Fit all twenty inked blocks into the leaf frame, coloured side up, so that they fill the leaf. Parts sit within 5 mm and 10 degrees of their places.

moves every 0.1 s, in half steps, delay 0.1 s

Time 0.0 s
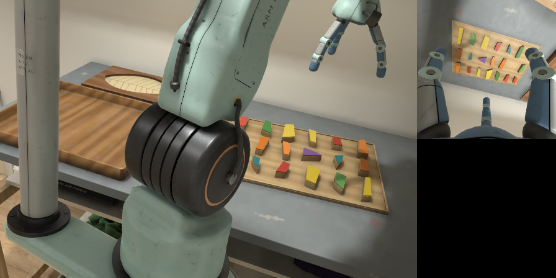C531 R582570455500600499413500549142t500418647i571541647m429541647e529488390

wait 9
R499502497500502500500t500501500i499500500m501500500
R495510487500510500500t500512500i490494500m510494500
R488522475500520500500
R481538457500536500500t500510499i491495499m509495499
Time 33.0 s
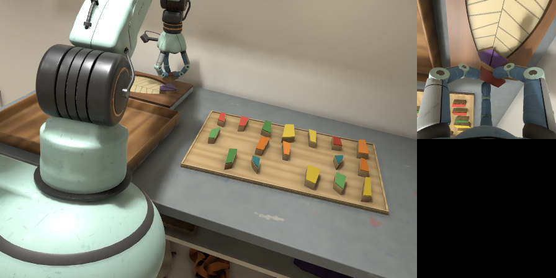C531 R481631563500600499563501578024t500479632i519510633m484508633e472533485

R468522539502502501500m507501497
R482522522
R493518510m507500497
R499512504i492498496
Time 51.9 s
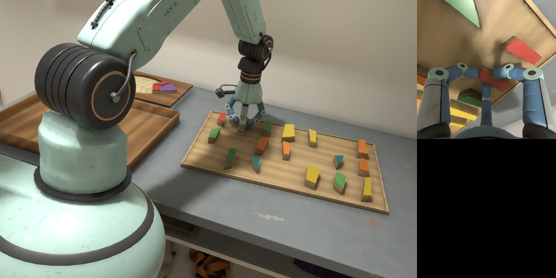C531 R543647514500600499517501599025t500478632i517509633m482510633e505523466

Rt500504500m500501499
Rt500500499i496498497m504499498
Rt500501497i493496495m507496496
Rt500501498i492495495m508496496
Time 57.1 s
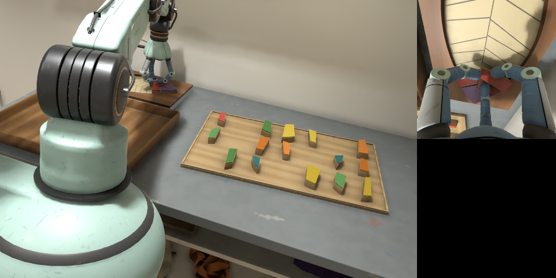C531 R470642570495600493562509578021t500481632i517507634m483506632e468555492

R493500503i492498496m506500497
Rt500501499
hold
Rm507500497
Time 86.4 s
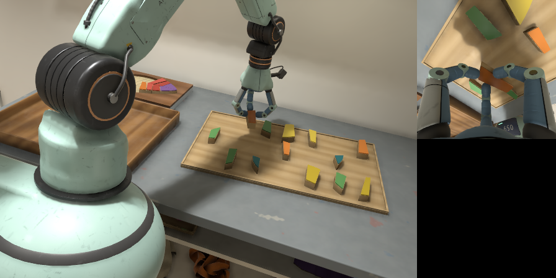C531 R541630507500600499517499401027t500478632i519510633m482510633e501509457

R410500581501422503500t500502499i494498496
R409500578501422503500
R409498578501422503500
R409500578501422503500
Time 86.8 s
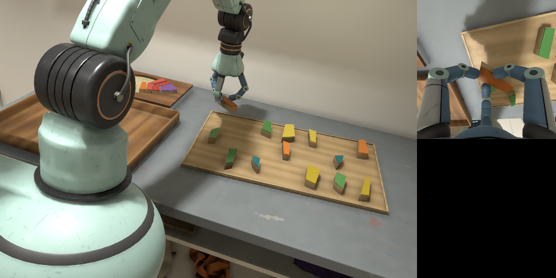C531 R522629524499600498570499428027t500478632i519510632m482510633e491512465

R410502577501422503500m507498496
R409500578501422503500
R409500578502422504500
R409500578502424504500
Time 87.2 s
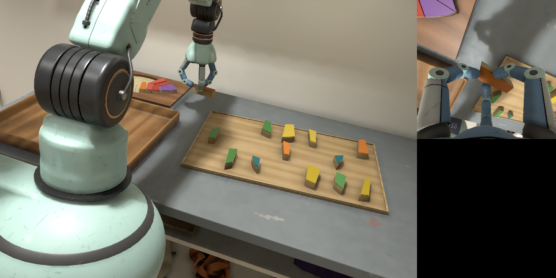C531 R502629541499600497598500479027t500478632i519510632m482510633e483518474

R408500580502422504500
R410500577502422504500
R409500578502420504500
R410502577503424502500
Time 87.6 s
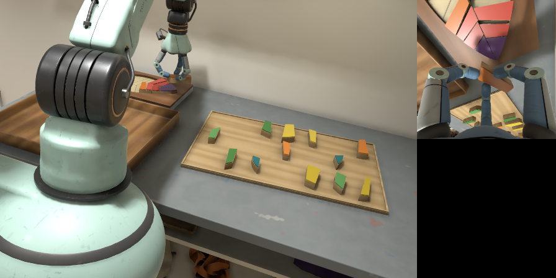C531 R482629558498600496593503538027t500478632i519510632m482510633e473529483

R421506569503432502500
R433510558501440503500
R448516544501454503500m507499496
R464522531502468501500
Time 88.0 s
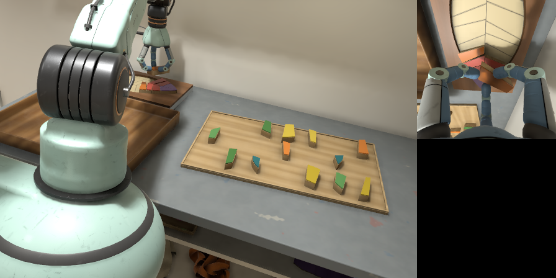C531 R467631571498600496567505574027t500478632i519510632m482510633e465546490

R480522518502482501500t500501500m506499497
R492520509502492501500t500500501i495499497m505500497
R498514503
R499508502m505500498
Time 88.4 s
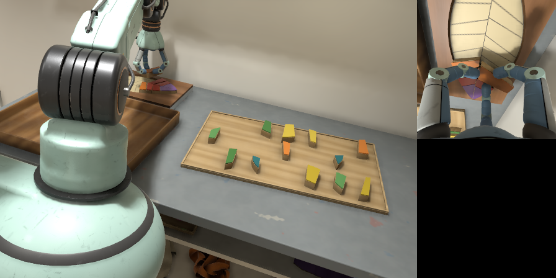C531 R465635574498600496560504580027t500478633i519510632m482510632e464552491

R500504500t500501499
hold
Rm505499498
hold
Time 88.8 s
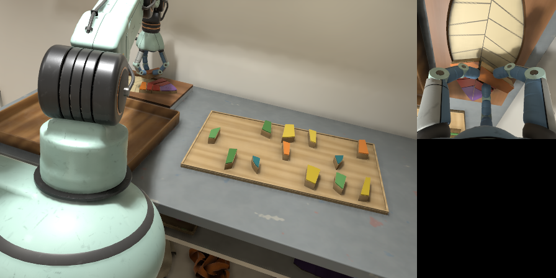C531 R464636574498600496560504580027t500478632i519510632m482510632e464552491

R502502501
R502516501495498504500
R501528498491498506500
R502522494494498505500
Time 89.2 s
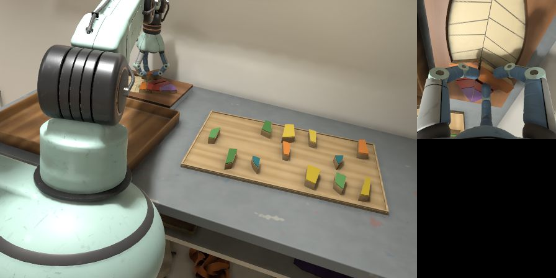C531 R465639573496600493560508580027t500478632i519510632m482510633e464560493

R502510490
R501504491500500500500
R499508497
R498510499
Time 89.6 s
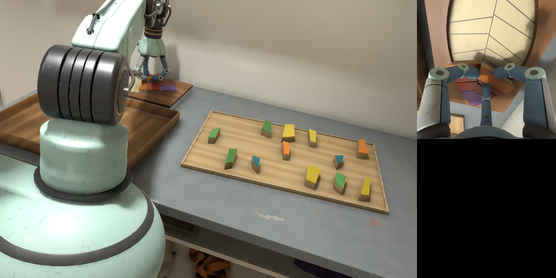C531 R465641572495600492559509580027t500478632i519511632m482510633e465558492

R498508499
R500504500
hold
Rt500501499i496498499m504498498
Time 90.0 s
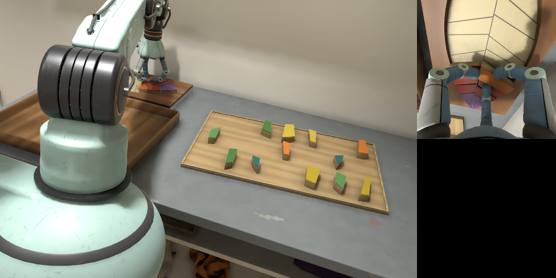C531 R465642572495600492559509580027t500478632i519511632m482510633e465559493

hold
hold
Ri498499499m502500499
Rt500500501i500500499m500501500
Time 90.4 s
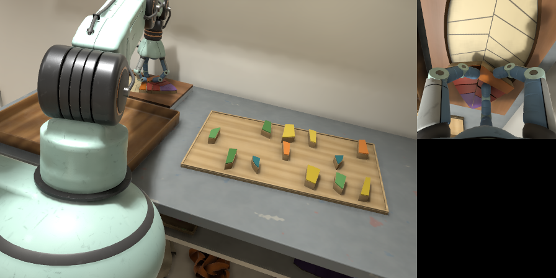C531 R465642572495600492559509580026t500479632i519510633m482509632e465559493

Rt500498500i502501499m498502500
Rt500496500i503502499m497502500
Ri502502500m496502500
Rm497502500
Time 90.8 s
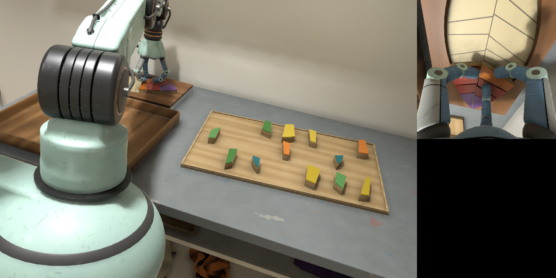C531 R465642572495600492559509580032t500475632i522512632m480511633e465559493

Rt500499501
hold
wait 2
R500486500t500495500i505503501m495503500
R503472499500502500500
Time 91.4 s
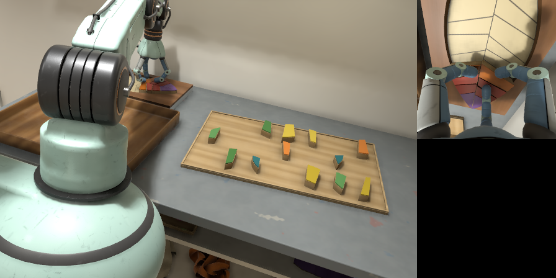C531 R465642572495600492559509580035t500474633i522512632m478513633e465558492

R517464493498510499500
R539460483499522497500
R565466472499536497500
R586472464498550496500
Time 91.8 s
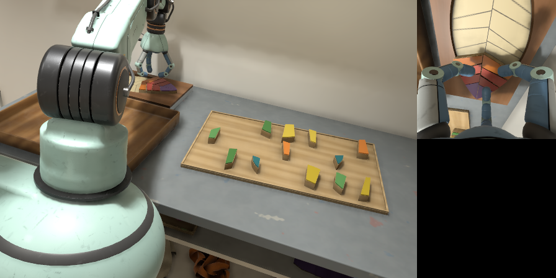C531 R471634570495600493568509572045t500469633i526515633m473515633e469547490

R597486458498558496500
R604494455499562494500
R608498453499562494500
R608500453499562494500
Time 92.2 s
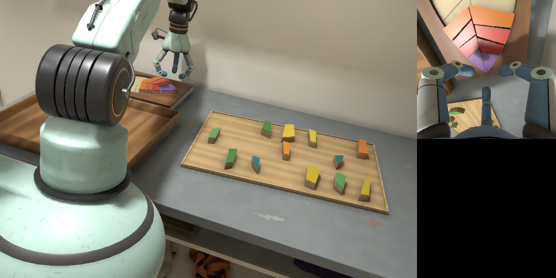C531 R492631560495600494593506537046t500469633i526515633m473515633e480536484

R609500451499564494500
R608500453499564494500
R608500453499562494500
R610500454499562494500
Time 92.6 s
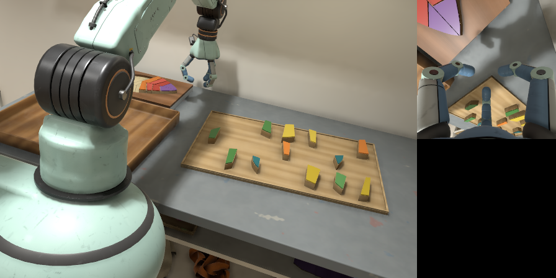C531 R515631550497600496599503489046t500469633i526515633m473515633e491531479

R608500453501564496500
R609500451501564496500
R609500451501564496500
R609500451501564496500
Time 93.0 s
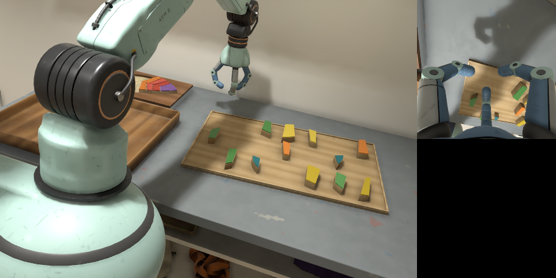C531 R539631540498600497583500445046t500469633i526515633m473515633e502531473

R608500453501564496500
R608500453501562496500
R608500453502562497500
R609500451501564498500
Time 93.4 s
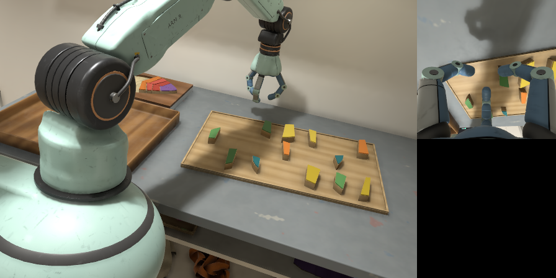C531 R562631529500600498548499412046t500469633i526515633m473515633e514535468

R606500452501562498500
R605502454502562497500
R596500457502556497500
R582500462501548498500
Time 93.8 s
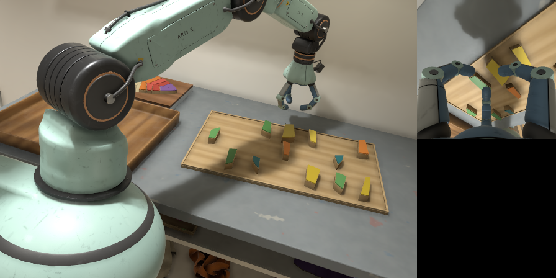C531 R585631519500600500503500400046t500469633i526515633m473515633e525546462

R563500473501536498500
R543502481501526498500
R524500490501514498500
R511500495501506498500
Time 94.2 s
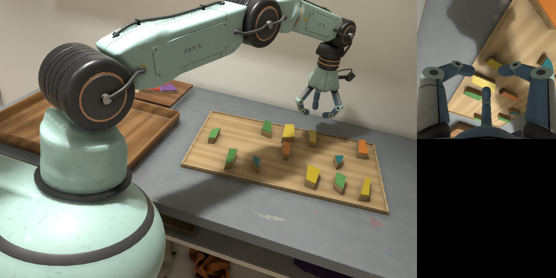C531 R598632514501600501478501402046t500469633i526515633m473515633e530554459

hold
hold
hold
R502486501i498499499m502499499
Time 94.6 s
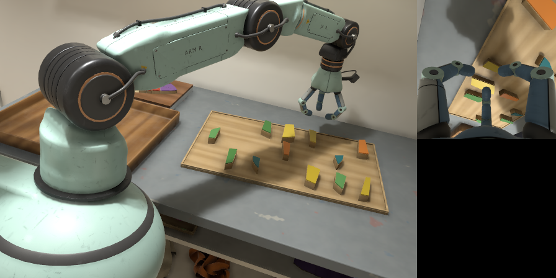C531 R598631513502600501476501403046t500469633i526515633m473515633e531554459

R498472499500498500500t500502499i495497498m505497498
R485462487500490500500t500499500i498499499m502499499
R466460472500480500500t500502499i497498499m504498499
R445464452498468499500t500500501i503502501m498501501
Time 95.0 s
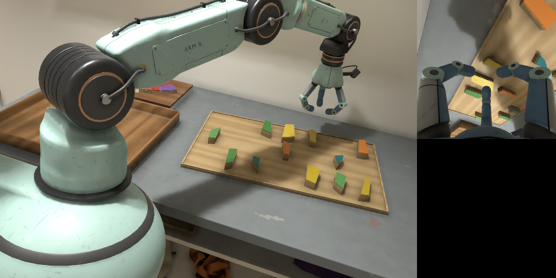C531 R596626512502600501482502402041t500470632i523513631m476514631e528541457

R425472436497458501500t500501500
R411484424497450501500
R405496420497448501500
R403500418498446503500
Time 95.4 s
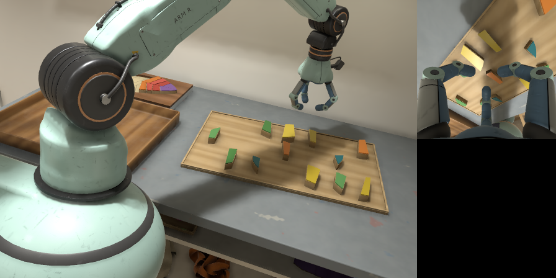C531 R580621497502600501514501401043t500470633i526515632m474515632e516514450

R402500417498444503500
R404502417497446501500
R405502420497446501500
R412506427498450503500
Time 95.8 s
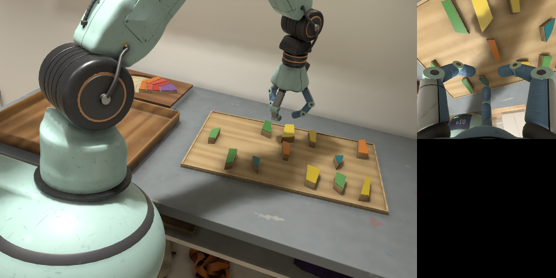C531 R559621479502600501552500415044t500470633i526515632m474515632e503498441

R425512436498458503500
R445518452496468502500
R462522467497478501500
R478522482499488502500
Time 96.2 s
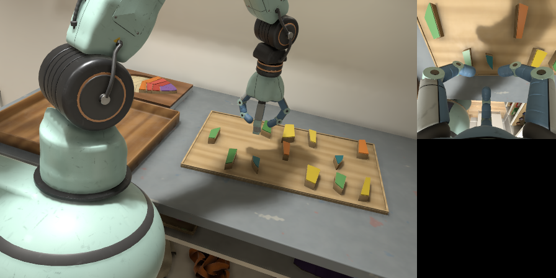C531 R544623467501600500575500434044t500470633i526515632m474515632e498493436

R490518490
R498514496499498502500
R500510500
hold
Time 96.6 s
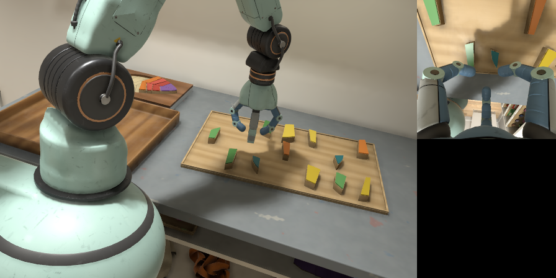C531 R542627465500600500577500437044t500470633i526515632m474515632e499494437

hold
hold
B500498500
B500494500
B501487500
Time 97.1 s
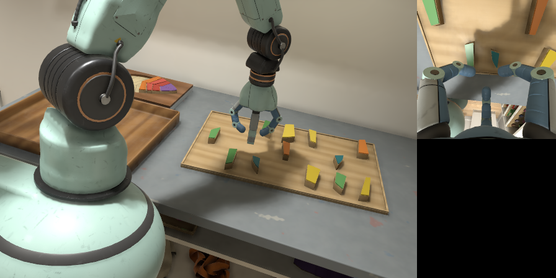C531 R542627465500600500577500437044t500470633i526515632m474515632e500494437

B501480500
B501475500
B501471501
B502468501
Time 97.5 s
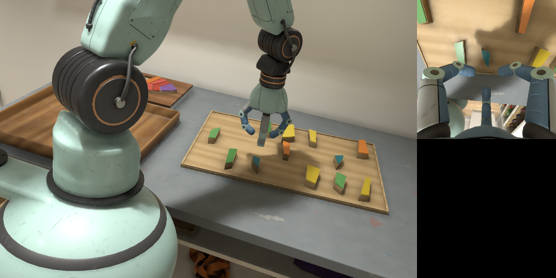C531 R551627462500600500577500437044t500470633i526515632m474515632e510494434

B502466500
B502465500
B502466501
B501469501
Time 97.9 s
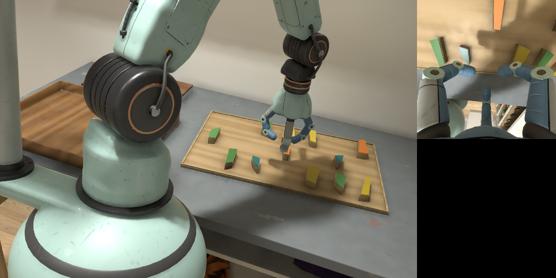C531 R565627458500600500577500437044t500470633i526515632m474515632e524494430

B501473500
B501477500
B501482500
B501489500
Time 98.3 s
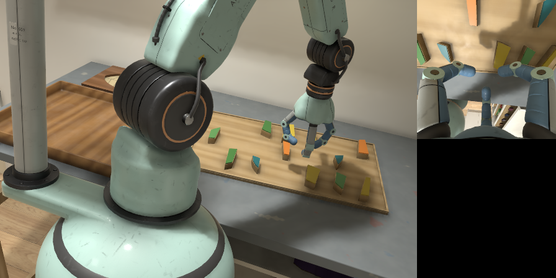C531 R576627455500600500578500437044t500470633i526515632m474515632e534494427

hold
hold
hold
hold
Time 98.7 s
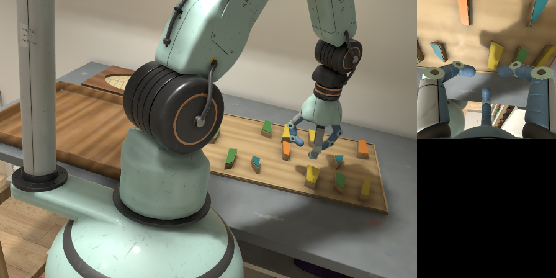C531 R577627454500600500577500437044t500470633i526515632m474515632e534494426

hold
hold
hold
R515504513500510500500t500499500i501500500m499501500
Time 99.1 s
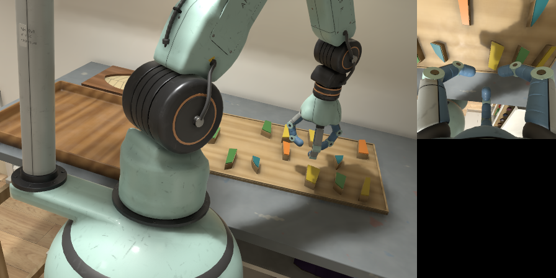C531 R577627454500600500577500437044t500470633i526515632m474515632e534494426

R536506529500520500500
R556510549500532500500
R572516565500542500500t500499500
R584518575500550500500
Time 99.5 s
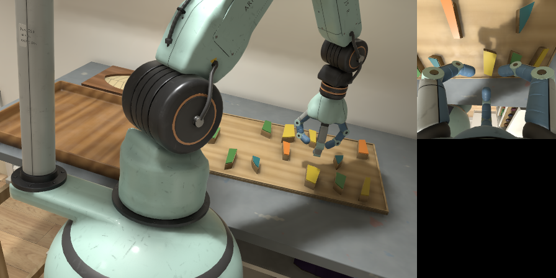C531 R586629462500600500565500424045t500470633i527515632m473515632e542502432

R592520581501554498500
R595520580501554498500
R595522580501554498500
R596522583504556498500
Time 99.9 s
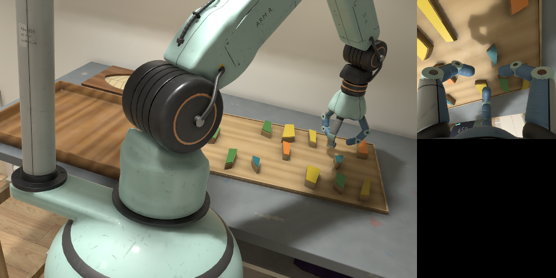C531 R606633479499600499530499404046t500469633i527515632m473516632e554519441

R592522581504554498500
R584522572501548498500
R573522563501542498500
R556518549502534497500
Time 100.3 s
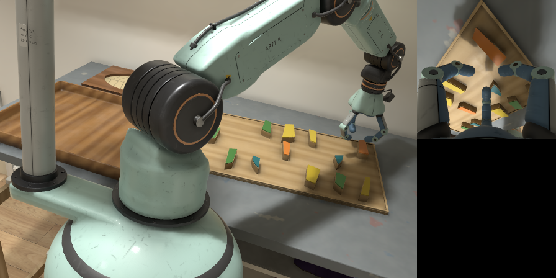C531 R625638496500600499492499400046t500469633i527515632m473516632e564545448

R539516535502524497500
R522510520501512498500
R510506510
R505504503501502498500
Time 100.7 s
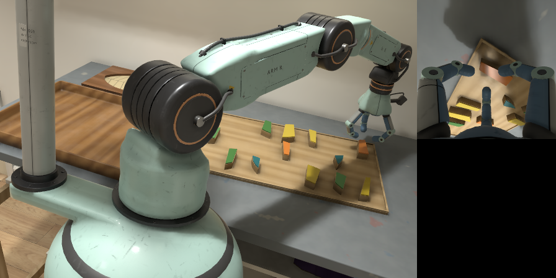C531 R633641502501600499477500403046t500469633i527515632m473516632e567560449

R502506501
hold
hold
hold
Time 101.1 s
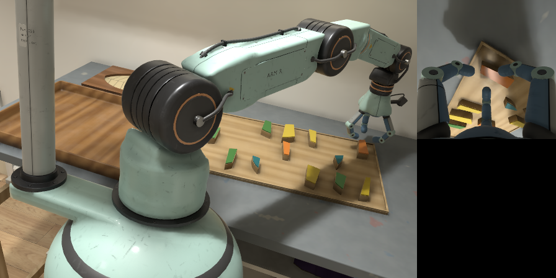C531 R633642503501600500476500403046t500469633i527515632m473516632e567560449

R500508500t500504500i496498500m504498500
R497516501
R499520502t500503500i496498500m504498500
R499518502t500502499i498499499m501499499
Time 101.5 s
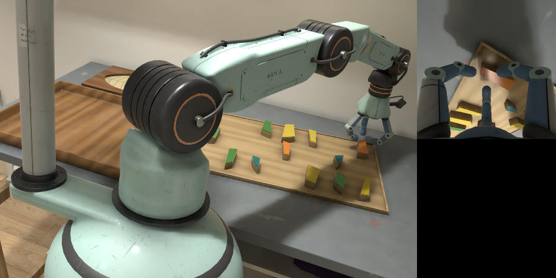C531 R633644503501600500476500403038t500473633i524513632m477514632e567562449

R500516500t500504498i496498498m504498498
R500510500t500501500i499499500m501499500
R500506500t500502500i497498499m503498499
Rt500498501i501501501m499501501
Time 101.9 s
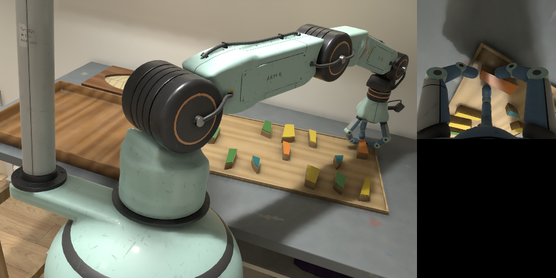C531 R633647503501600500476500403033t500475632i521512631m479512631e567564449

Rt500500501i501501501m499500501
hold
Rt500505500i497498501m503498501
Rt500505500
Rt500505500i496498500m504498500
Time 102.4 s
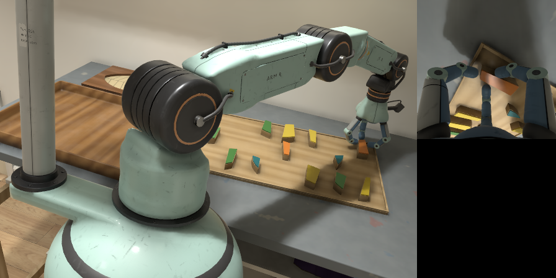C531 R633647503501600500476500403029t500478632i520511633m480511633e567564449

Rt500503500i495497500m504498500
Rt500503500m504498500
Rt500503500i499500500m504498500
Rt500500499i498499498m502499498
Rt500501498i494497496m505498496
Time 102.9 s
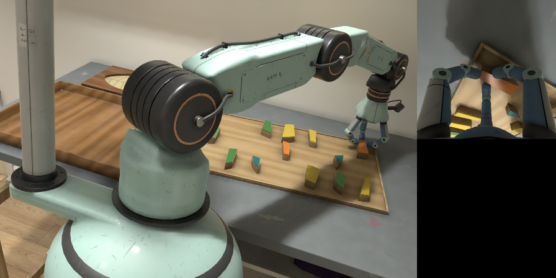C531 R633647503501600500476500403023t500481633i518510633m483510633e567564449

Rm504498497
Ri495498497
hold
Ri495498497
